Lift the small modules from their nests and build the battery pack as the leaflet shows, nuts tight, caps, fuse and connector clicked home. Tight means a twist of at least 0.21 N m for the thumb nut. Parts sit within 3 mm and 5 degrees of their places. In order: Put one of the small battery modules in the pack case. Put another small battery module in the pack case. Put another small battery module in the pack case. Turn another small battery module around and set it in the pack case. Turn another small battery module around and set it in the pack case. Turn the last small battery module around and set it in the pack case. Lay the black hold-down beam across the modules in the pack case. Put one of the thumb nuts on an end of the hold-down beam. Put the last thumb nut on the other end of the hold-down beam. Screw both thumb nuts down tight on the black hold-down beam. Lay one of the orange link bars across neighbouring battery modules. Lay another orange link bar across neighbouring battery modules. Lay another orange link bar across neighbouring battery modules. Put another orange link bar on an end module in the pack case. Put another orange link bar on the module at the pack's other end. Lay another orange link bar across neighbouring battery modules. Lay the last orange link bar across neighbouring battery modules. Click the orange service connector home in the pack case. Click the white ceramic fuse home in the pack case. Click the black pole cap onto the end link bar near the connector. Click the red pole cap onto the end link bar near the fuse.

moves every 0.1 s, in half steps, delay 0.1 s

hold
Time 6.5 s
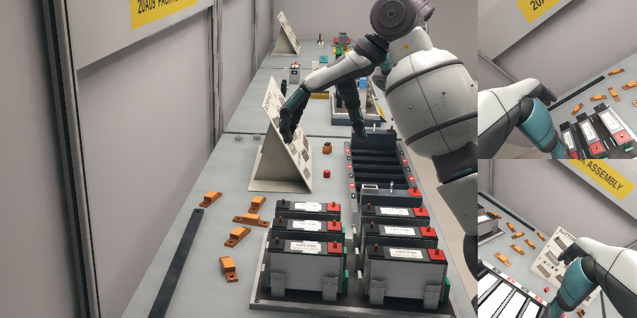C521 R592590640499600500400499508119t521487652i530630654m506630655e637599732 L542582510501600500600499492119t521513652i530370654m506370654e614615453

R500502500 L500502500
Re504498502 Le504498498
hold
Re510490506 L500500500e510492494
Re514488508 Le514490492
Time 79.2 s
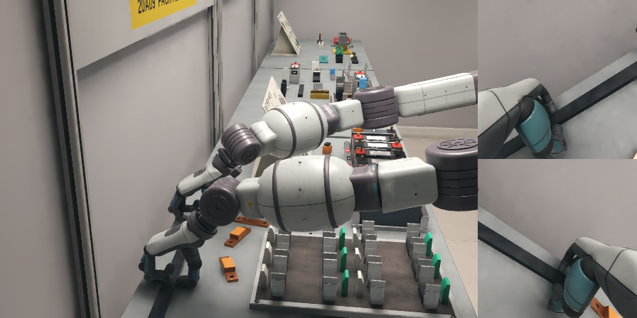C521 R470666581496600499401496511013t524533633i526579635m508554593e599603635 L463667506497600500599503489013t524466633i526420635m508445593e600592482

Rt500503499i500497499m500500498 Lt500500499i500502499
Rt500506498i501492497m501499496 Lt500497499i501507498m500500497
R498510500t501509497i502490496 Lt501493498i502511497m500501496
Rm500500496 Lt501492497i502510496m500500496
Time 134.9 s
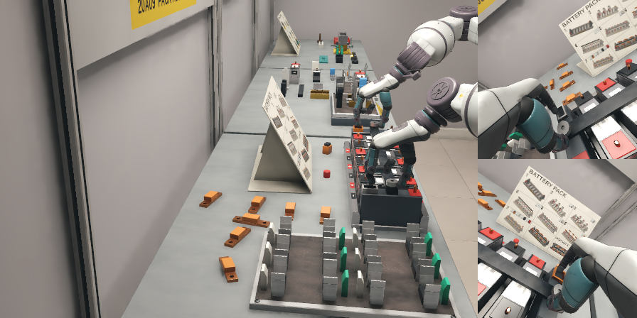C521 R609632699493600500401493514036t521517654i522592655m509555593e711561783 L591634570496600500599504486034t519481653i522408654m508446593e672569463

R467502513t501509499 L467500513t500493499e477490516
R474502526t499509499e500498500 L476502524t503495500e473492520
R485502533t496508499 L484500531t505495500e469492520
R497500536t493505499 L497498536t508497501e471494518
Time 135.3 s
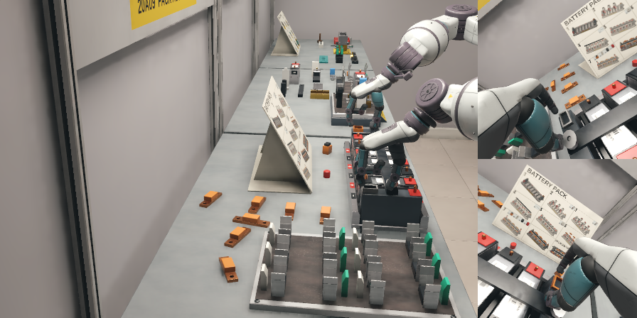C521 R603632700494600500401494515027t528526653i522592655m509555593e709560783 L585634571496600500599504486028t514475652i522408654m508446593e667567467

R511504537t492501500 L513502537t509500501e477492516
R524504530t491496500 L524502530t510505501
R534504519t493493501 L534502519t509509502
R536502503t495489501 L537500505t505512502
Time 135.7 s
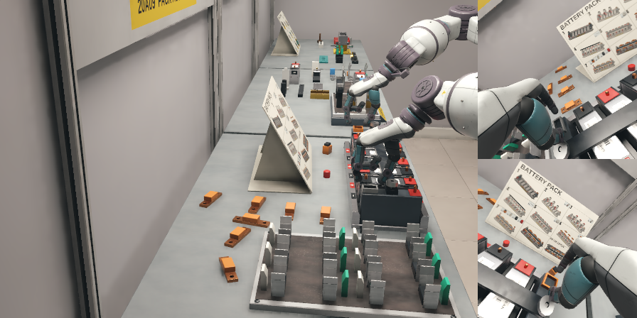C521 R605632707494600500401494515019t520534652i522592655m509555593e717562785 L587634578496600499599504486019t523467652i522408654m508446593e664566469

R535500487t499488501 L533502487t501511501
R526500476t502490501 L524502476t498506500
R514500471t504493501 L514500471t496501500
R501502468t506497501 L500500470t495499500
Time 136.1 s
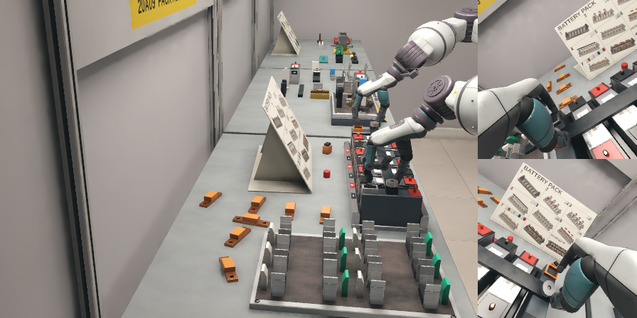C521 R611632705493600500401493514032t515521653i522592655m509555593e718563786 L593634576496600499599504486032t526479653i522408654m508446593e669568465

R490500469t506500501 L488500471t495498500
R478500478t505503500 L476502476t495496499
R471502486t504506500e467482487 L469502484t497495499
R468502498t502507499 L466500499t498493499
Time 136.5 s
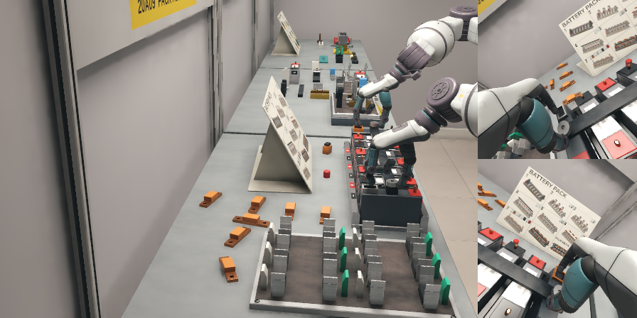C521 R609632699493600500401493514036t523517654i522592655m509555593e711560783 L591634570496600500599504486034t520481653i522408654m508446593e672569463

R469500510t500508499 L467500513t501492499
R474500524t498508499 L474500526t503492500e469488520
R485502533t496507499 L483500533t505493500e468484523
R497502538t494505500 L499498536t508495500
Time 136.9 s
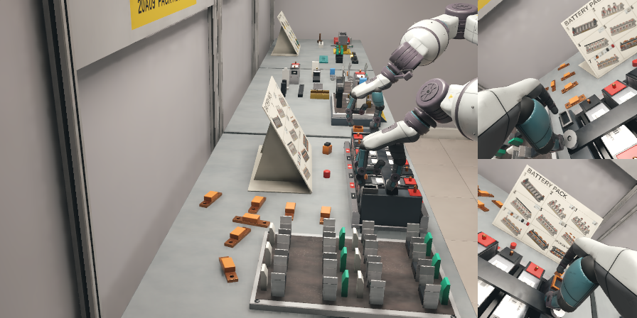C521 R603632700494600500401494515029t528524653i522592655m509555593e709560783 L585634571496600500599504486027t514475652i522408654m508446593e667567467

R511502539t492501500 L513500537t509499501
R524504530t491497500 L524500530t510504502
R533504517t492492501 L532502522t508509502
R536502501t495489501 L534502503t504511502
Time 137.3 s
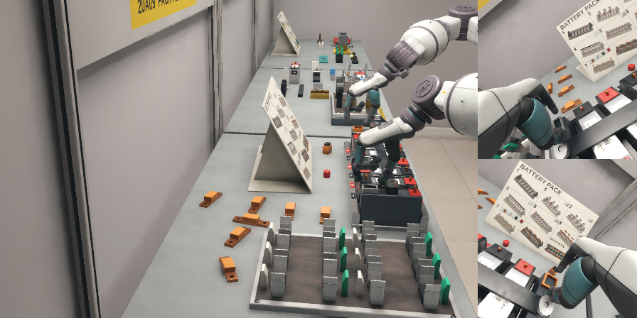C521 R605632707494600500401494515019t520534652i522592655m509555593e716562785 L587634578496600499599504486020t524467652i522408654m508446593e664566469

R535500489t498488502 L533502489t501511501
R526500478t501490501 L524500478t497505500
R516500471t504493501 L514500471t495503500
R508500475t506496500 L504500478t495500500
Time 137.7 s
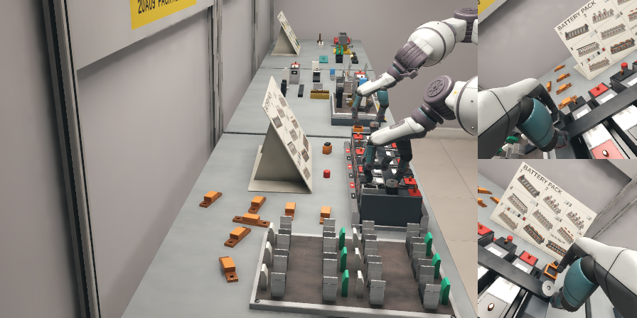C521 R611632705493600500401493514032t515521653i522592655m509555593e718563786 L593634576496600499599504486031t526478654i522408654m508446593e669568465

Rt506500500 Lt495499499
R500502498t505503500 L498500498t496497499
Rt503504500 L498500500500500500500
Rt502505500 Lt498496500
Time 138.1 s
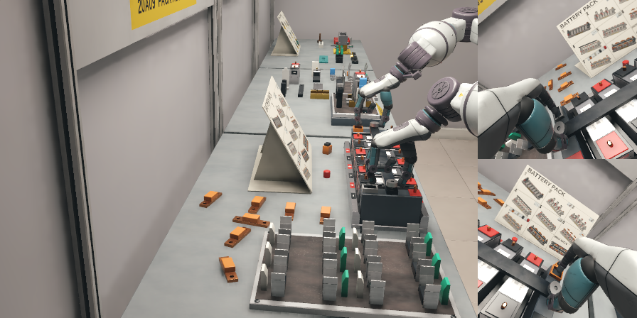C521 R612632702493600500401493514035t522518653i522592655m509555593e717563786 L594634573496600500599504486033t521480653i522408654m508446593e670569464

Rt501505500 Lt499495500
Rt501506500
R496502498t500506500 Lt500494499
R494502496t500507500 L494502494502498500500
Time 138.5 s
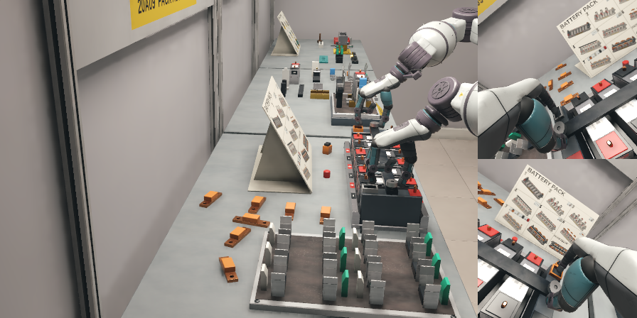C521 R612632702493600500401493514033t522520654i522592655m509555593e717563786 L594634573496600500599504486032t520479653i522408654m508446593e670569464

R487500487502500498500e477482492 L487502485t500494499
R480500479t501508499 L480500477e512498495
R470500480t502509499 L470500478t499492499
R463500491t501511498 L463500489t500491499
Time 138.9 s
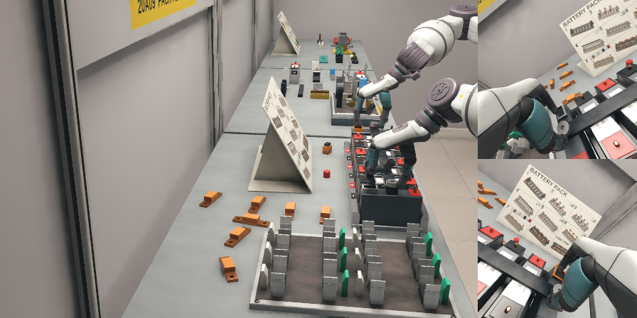C521 R609632699495600501401494514033t523520654i522592655m509555593e711560783 L591634570496600501599504487032t519480653i522408654m508446593e672569463

R462502505 L464502507t502490500
R469502518t498509499 L471502520
R480502530t496505499 L480500530
R493500535t495502500 L493500535t505498500
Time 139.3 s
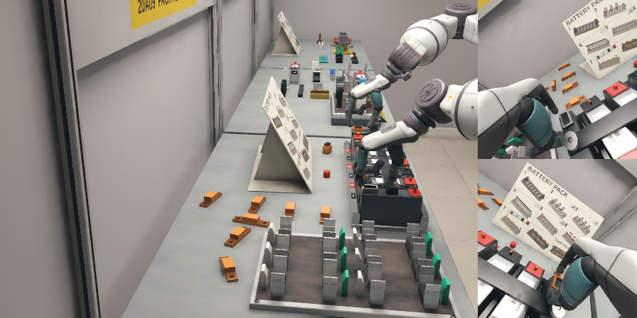C521 R603632701495600501401495514022t525531652i522592655m509555593e709560782 L584634572496600501599504487023t518470653i522408654m508446593e668568466

R505500534t494498500 L507500536t506501500
R516500529t495495501 L518500531t506505501
R526500520t495492501 L528502522t505507501e492490507
R533500509t497490501 L535502511t503509501e502494500
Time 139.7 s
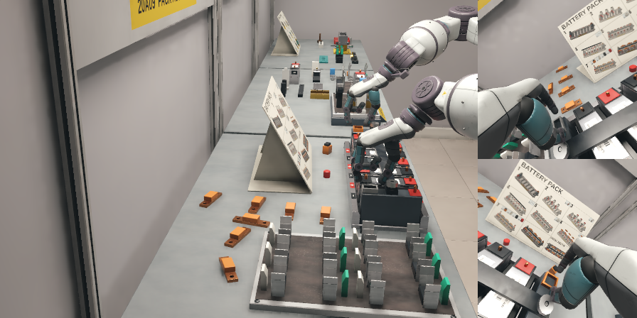C521 R605632707495600501401495515019t520534652i522592655m509555593e715562785 L587634578496600500599504487020t524467652i522408654m508446593e664567469

R536500495t499488501 L536500495t500511501
R531500482t502487502 L531502484t498511501
R522502472t503490501 L520504472t496509501
R509500465t506494501 L509502467t495506500
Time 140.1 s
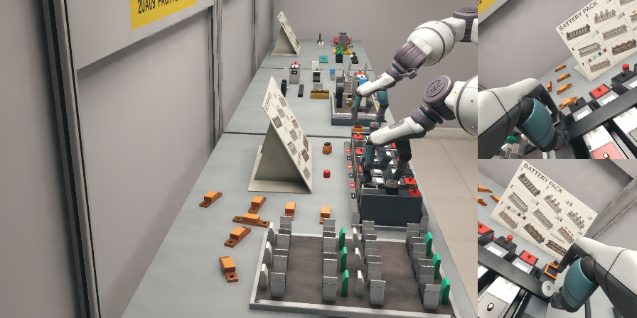C521 R611633705494600501401494514033t516520653i522592655m509555593e718563786 L593634576495600501599505487032t527479654i522408654m508446593e668568466

R495500466500500500500t506498500 L495502466t494503500
R482500471t505501500 L484502471t495499500
R473500482t503504500e465484487 L474502480t496496500
R469502492t502505500e473484490 L469500492t498495499
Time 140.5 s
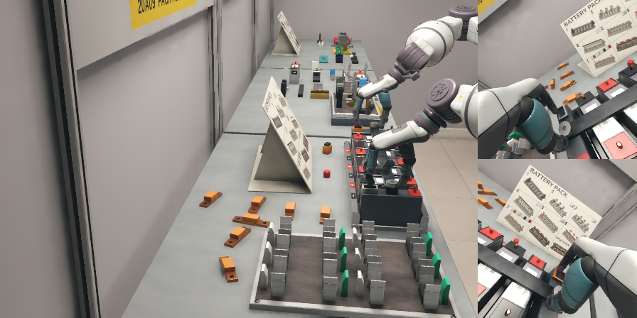C521 R608632699494600501401494514036t524517653i522592655m509555593e711560783 L591634570496600501599504487036t519483654i522408654m508446593e672569463

R468500506t500507500 L468500506t500493499
R471502518t499508500 L473500518t502494500
R478502528t496509500 L480500528t504494500e471490518
R491502535t494507499 L491500535t507494500e470486522
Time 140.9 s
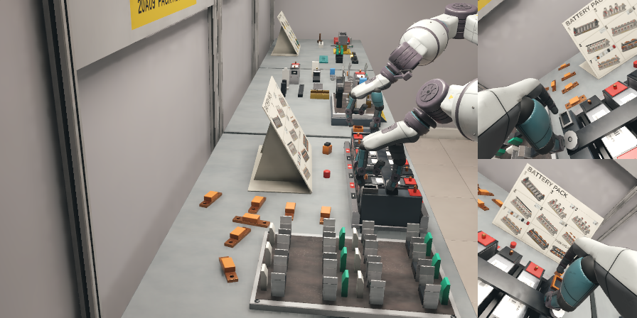C521 R603632700495600501401495514029t528524654i522592655m509555593e708559782 L585634571496600501599504487030t514477653i522408654m508446593e668568466

R505502538t492504499 L505500538t509496500
R519504535t492500499 L521502535t510500501
R530502524t492495500 L532500526t509505502
R535502509t494492501 L537502511t506508502
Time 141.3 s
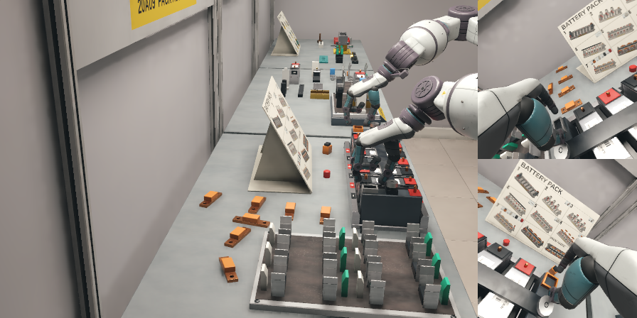C521 R605632707495600501401495515020t520533652i522592655m509555593e715562785 L587634578496600500599504487021t524469652i522408654m508446593e664567469

R536500493t497490501 L534502495t502509501
R531500482t500489501e510500503 L529502482t499508501
R522500472t503491501e498494500 L520502472t497505500
R509500467t506493501e484486495 L510502469t495504500
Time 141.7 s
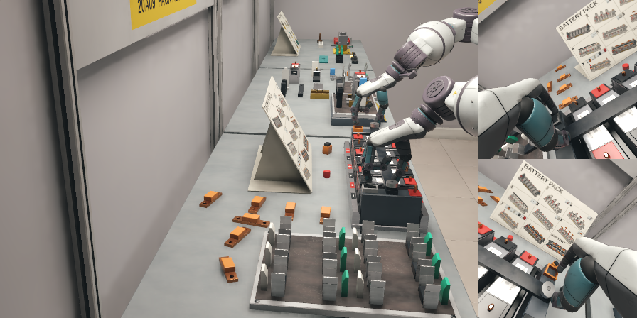C521 R611632705494600501401494514032t514521653i522592655m509555593e718563786 L593634576495600501599505487030t528478654i522408654m508446593e668567466

R497502466t508498501 L495504466t493502500
R484498471t506501501 L482500469t494499499
R472502480t505505500 L472502480t495496499
R467502493t503506500 L467500493t497494499
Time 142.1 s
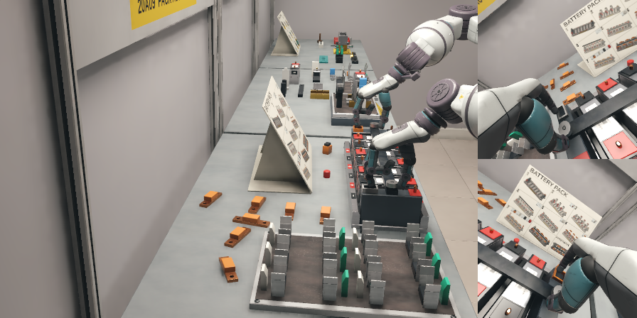C521 R609632698494600501401494514036t523517654i522592655m509555593e711560783 L591634569496600501599504487035t520482653i522408654m508446593e672569463

R468500506t501508500 L468500506t499493500
R471500518t501511499 L473500518t502493500
R476500528t499517499 L480500528t504493500e469488520
R483500533t497523498 L489502535t507494500e468486525
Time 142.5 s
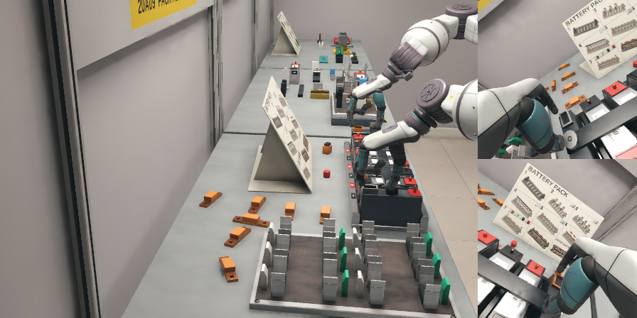C521 R604632700495600501401495514048t529505654i522592655m509555593e709560782 L585634571496600500599504487029t514476653i522408654m508446593e668568466

R493500539t494529498e531506512 L501502538t509496500
R505504542t490529497 L515506535500500500500t511500501
R517502537t486528497 L526502530t511505502
R526504530t477521497 L536504521t512509502
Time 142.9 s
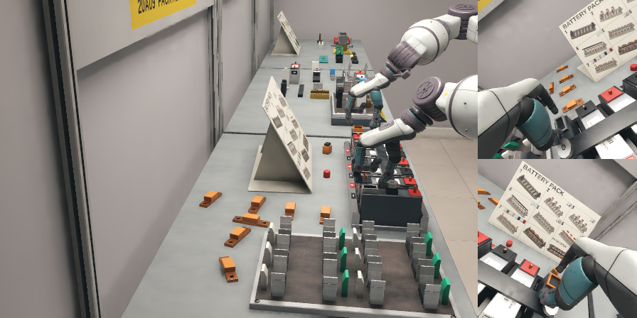C521 R604632705494600501401494516015t532538651i522592655m509555593e714561784 L586634576495600501599505486016t516463651i522408654m508446593e665567468

R537506509t483503499 L541504509t512515503
R533502487t490495500 L537504489t506517502
R522498470t501486503 L522502470t498508501
R514500469500494498500t505484503 L513502467500496498500t494501500
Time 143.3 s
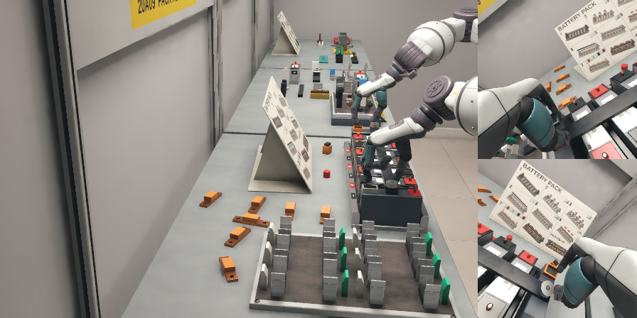C521 R611632705494600501401494515016t511537650i522592655m509555593e718563786 L593634576495600500599505486032t528479654i522408654m508446593e669568466

R522500478499482492500t508484503 L518500478499484492500t494498500
R531498488499472488500t512486503 L523496488499472490500t494496499e489484511
R520494494500466494500t513492502 L518494497499464492500
R506494500498464498500t504505500i500498500 L508496499500462496500t499497500i500502500
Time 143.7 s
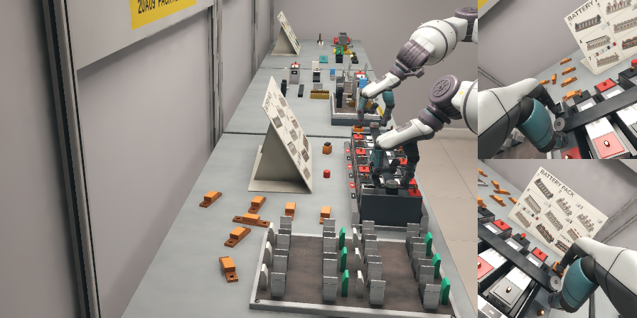C521 R615632702499600501400499496033t521520653i522592655m509555593e721563787 L597633572500600500600500504029t521476653i522408654m508446593e668566466

R500500502498462498500t501508500i501495500 L502502502498462498500t500496500i500504500
R498502502498464500500 L498504502498464500500t501496500
R498504502498476500500t499502500i500499500 L498504504498476500500t501496500i500503500m500500499
R500504500500488500500t500508499i501492499m500500498 L500504502498486500500t500501500i500499500m500500499
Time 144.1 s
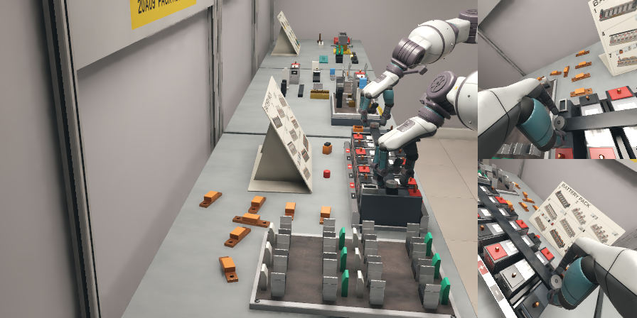C521 R615632702499600500404499473023t522528653i522588655m509555593e725565788 L597634572500600500596500527023t521472653i522412654m508446593e662566471

R500502498t499501500i500499500m499500500 Lt500501500i500499500m501500500
R500502498500498500500m500500501 Lt501493499i501508499m500500499
R500500500 Lt500498500i500501500m500500501
Rt500502500i500499500 Lt500496500i500503500m499500500
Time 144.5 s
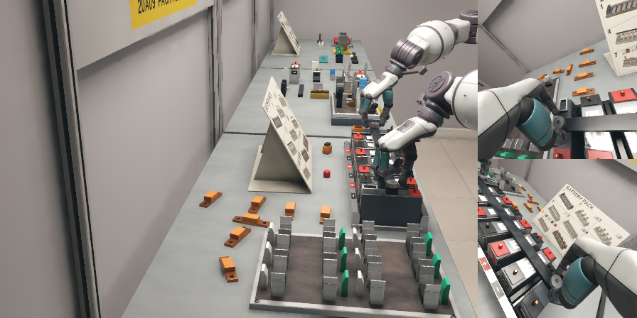C521 R615633702499600501404499471021t521529653i523587654m509555593e725565788 L597634572500600500595500530018t522469653i523416654m509446592e661565472

R500502502t500505500i500496500 L500502500t499502501i499498501m500500501
R500502500t500506500 Lt500498500i500502500
Rt500505500i500496500e498492498 L500502500t500496500i501504500
Rt500504500i501496500 Lt500495500i501505500
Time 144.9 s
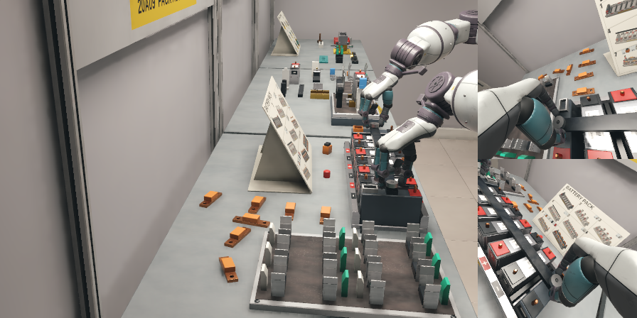C521 R615633702499600500404499471014t521534654i523583655m509555593e725565788 L597634572500600499595500530016t522468653i523416655m509446593e660565472

Rt500499500 Lt500496500i500504500
Rt500502499i500499500 Lt500501500i500504500
Rt501513496i501490497m500500498 Li500502500
Rt502522494i502482495m500499496 Lt501489497i502509497m500500498
Lt502478494i503518494m500501496
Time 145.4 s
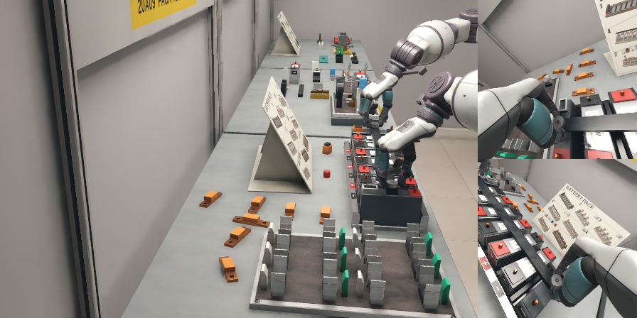C521 R615633702499600500404499471010t521536653i523580654m509554591e725564788 L597634572500600499595500530013t521466653i524421655m509446592e660565472

Rt503522494i503481494m500500496 Lt501483496i502514496
Rt504524493i504479493m500500496 Lt501488497i501510497m500500496
Rt504527491i504476491m500500496 Lm500500496
Rm500500496 Lm500500496
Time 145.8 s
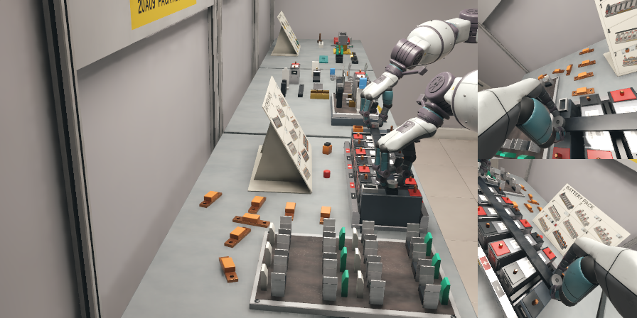C521 R616633702499600500404499471009t521537653i524579654m509554586e725564788 L597635572500600499595500530011t521465653i524421654m509446587e660565472

Rm500500496 Lm500500496
Rm500500496
Lt502488497m500500496
R500500500500504500500m500501497
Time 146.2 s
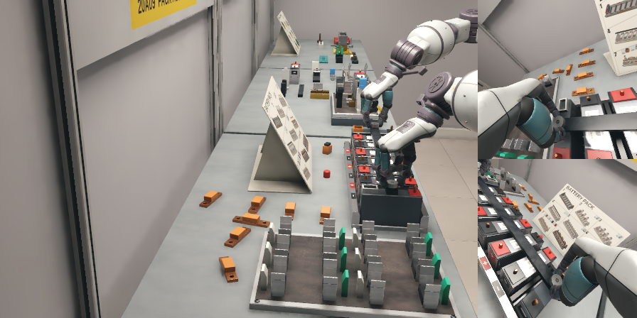C521 R616633702499600500404499471009t521537653i523579654m509554581e725564788 L597635572500600499595500530011t521465653i523421654m509446582e660565472

R500500500500518500500 Lm500499497
R500500500500528500500 Lt502486497i502512497
R500500500500534500500 Lt502483496i502515496m500498498
R498500502500534500500 Lt503480495i503518495
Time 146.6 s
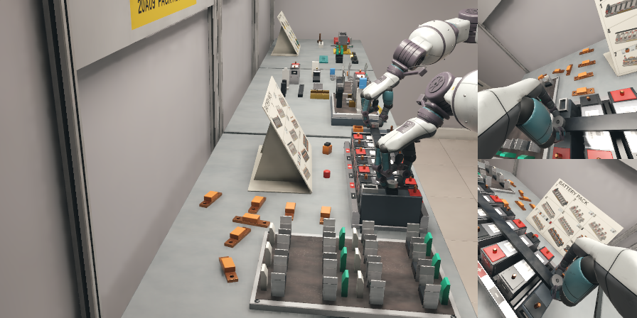C521 R616633702499600500401499487010t517537653i523579654m509555579e723564787 L597635572500600499595500530011t521465653i524421654m509445579e660565472

R500500502500534500500t509527491m500501499 Lt503479494i503519494
R500500500502534500500e475488494 Lt503476492i503522492
R500500498502534500500 Lt504473491i504525491
R500498496502534500500
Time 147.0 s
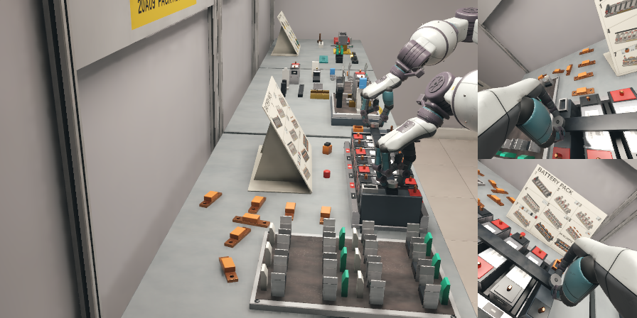C521 R616633703499600500401499512009t517538652i524578654m509556578e719563786 L597635572500600499595500530011t520464653i523421654m509444578e660566472

R500500494500534500500e465478487
R500500494500534500500t511527491
R500500496502534500500
R498500496502534498500t514527491
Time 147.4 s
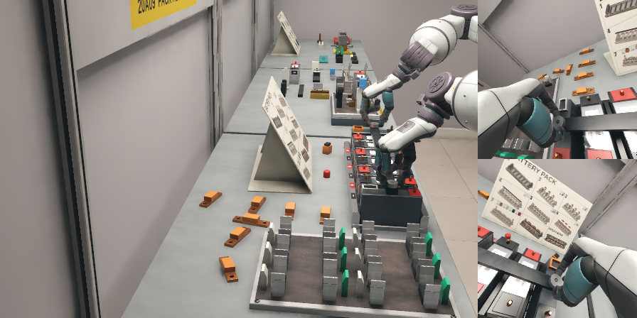C521 R616633703498600499406499535009t514538652i524578653m509556578e713559784 L597635572500600499595500530011t521464653i525421654m509444578e660566472

R498500496502534498500
R500500496502532498500t516527491i503479493
R500500496502524500500
R498500496500516500500t518527491
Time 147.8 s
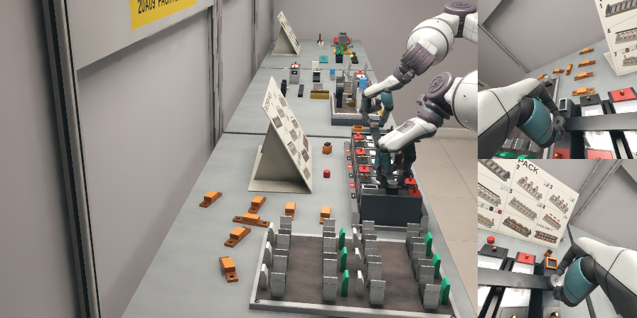C521 R616633702499600500416499554009t515538652i524578654m509556578e706557781 L597635572500600499595500530011t521464653i525422654m509444578e660566472

R498500498500512498500
R498500500502512498500
R498500498502512500500
R498500500500498500500 Lt504478493i502521493
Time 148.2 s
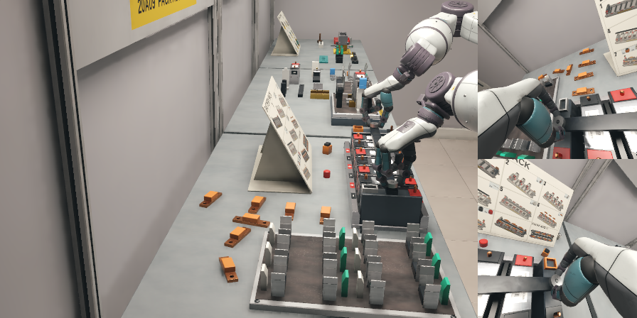C521 R616633702499600500420499560010t517537653i523579654m509556578e703557780 L597635572500600499595500530011t521464653i525422654m509444578e660566472

hold
Lt505477493
hold
hold
R500500500500500500500
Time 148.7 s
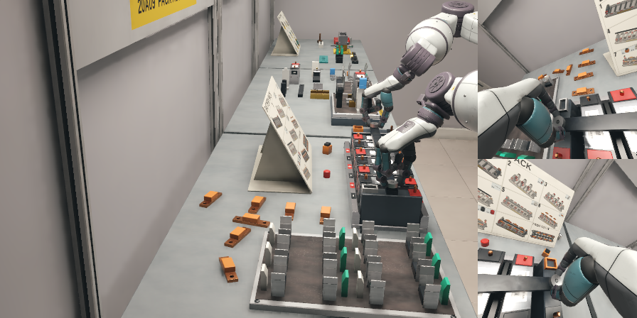C521 R616633702499600500418499557010t519537653i523579654m509556578e704557780 L597634572500600499596500530011t521464653i523421654m509444578e660566472

Rt514528490
hold
hold
R500500500500500500500
hold
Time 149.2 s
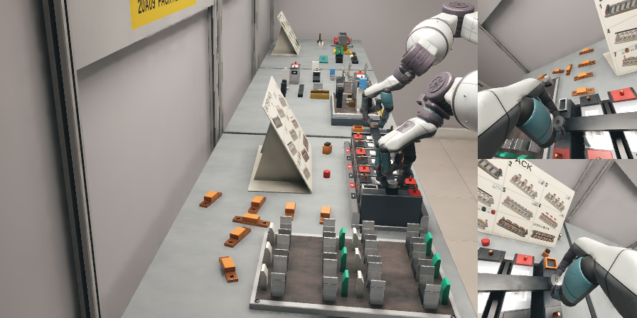C521 R616633702499600500418499557010t519537653i523579654m509556578e705558781 L597634572500600499596500529011t521464653i523421654m509444578e661566472

hold
hold
R498500498500504500500t513525492i503480494 L500500500500512500500
R498500500500506498500t506512497i501491497 L500500500500526500500t505473491i504525491
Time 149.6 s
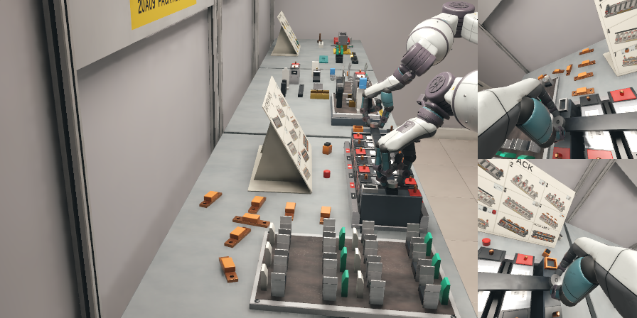C521 R616633702498600500417499556010t520537653i523579654m509556578e705558781 L597635572500600499596500526011t522464653i523421654m509444578e661566471

Rt501500500i500501500 L498500500500532500500
R498498500t500499500 L498500500500534500500t503474491
L498500500500534500500t501480494i503519494
R498496500t501500500i500501500 L498500502502534500500t500479494
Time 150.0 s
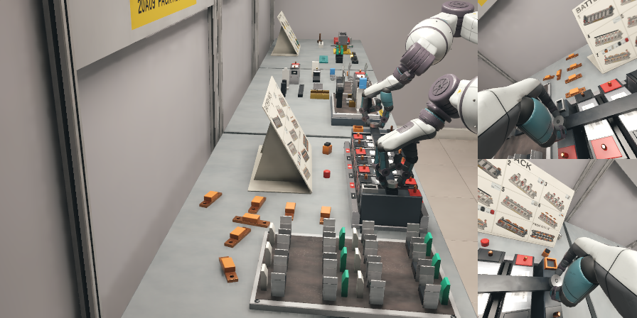C521 R616633702499600500418500558014t519534653i523581654m509556578e704557780 L597635572500600498600500502011t525464653i523422654m509444578e667568466

Rt501499500 L498500500502532500500t499477492i504522492e531500482
R500498500t501495500i499506500m500499502 L498500500502534500500t499474491i504524491
Rt502491499i499508500m500499507 L498500500500534500500t498474491
Rt502493500 L498500502500534500500i504524491
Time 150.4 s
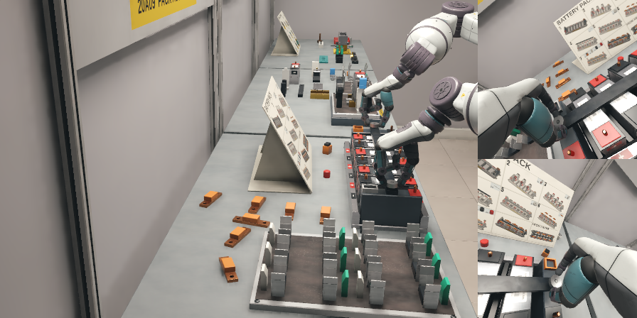C521 R616632702499600500419500558021t520529653i523587654m509555581e704557780 L597635572500600499598500478010t527463653i523422654m509444578e673569463

Rt501497500i499502500m500500507 L498500502502534500500t497474491
Rm500500507 L498500500502532500500
Rm499500506 L500500500502526500500
Rm499499504 L500500500502518498500t495474491
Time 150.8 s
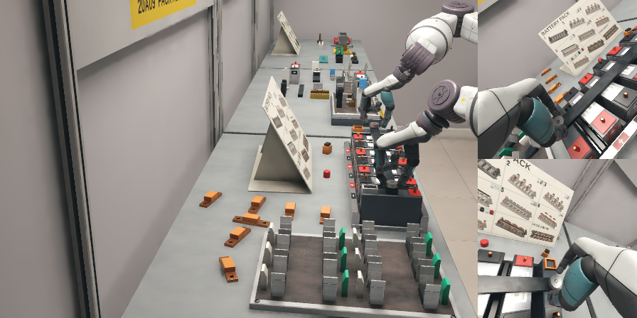C521 R616632702499600500419500558025t521526653i522589654m509555590e704557780 L597635572500600499591500458010t528463653i523422654m509444578e677570461

Rm500500502 L500500502500512498500
L500500502500512500500
Rm500500501 L500500502500514500500t493475492i504525491
L500500500500514500500
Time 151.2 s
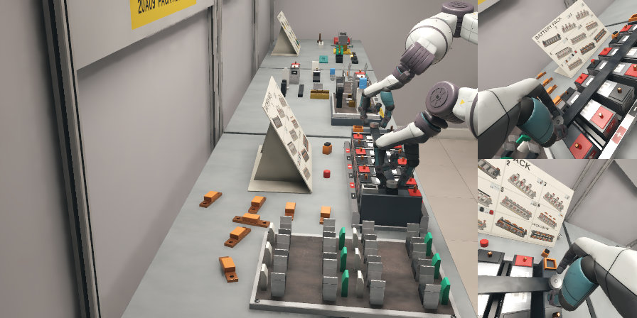C521 R616632702499600500419500558025t521526653i522589654m509554592e704557780 L597635572500600499587500451010t528463653i523422654m509444578e678571460

L500500500500512500500
L500500502502512500500
L500500502500514500500t492475491i505526490
L500500500500498500500
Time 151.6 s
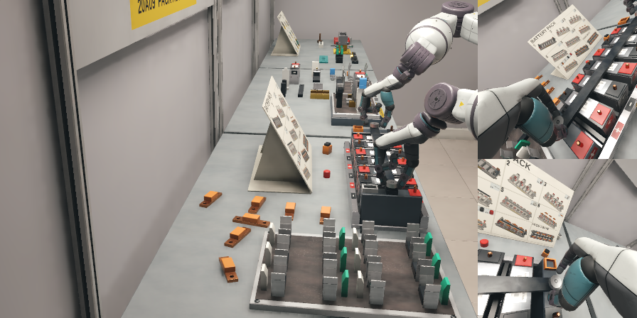C521 R616632702499600500419500558025t521526653i522589654m508554593e704557780 L597635572500600499583500444010t528463653i523421654m509444578e678571460

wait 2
Lt491475491
hold
Lt495481494i503520493
Lt498493498i501507498
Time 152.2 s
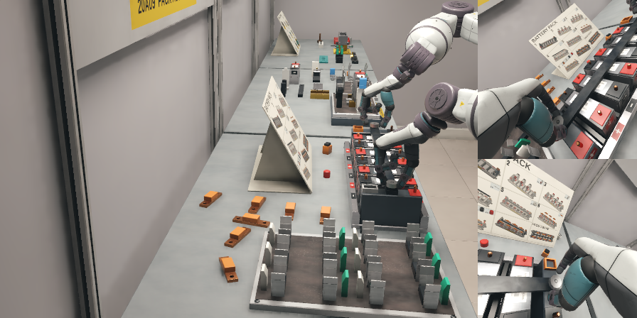C521 R616632702499600500419500558025t521526653i522589654m508554593e704557780 L597635572500600499585500447011t526464653i523421654m509444578e678571460

Lt501500500i501500500
Lt500501500i501500500
Li500499500
Lt499500500
Lt499502500i499498500
Lt498507500i499493500m500501504
Lt496509500i499492500m500502508
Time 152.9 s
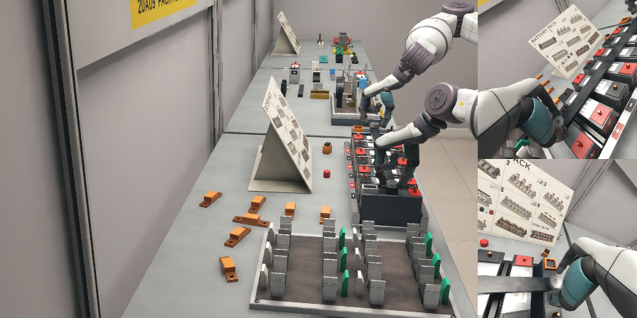C521 R616632702499600500419500558025t521526653i522589654m508554593e704557780 L597634573500600499585500447016t527467653i523418655m509444579e678571460

Lt496506500m500502509
Lt497502500m500500509
hold
Lt499499500m500499504
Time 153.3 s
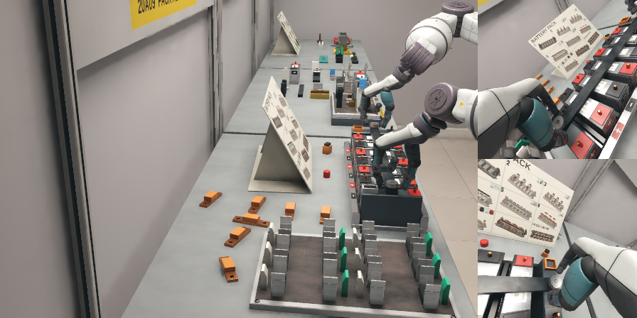C521 R616632702499600500419500558025t521526653i522589654m508554593e704557780 L597635572500600499585500447026t523474653i522411655m509446590e678571460

L500498500
hold
L500496500
L500496500
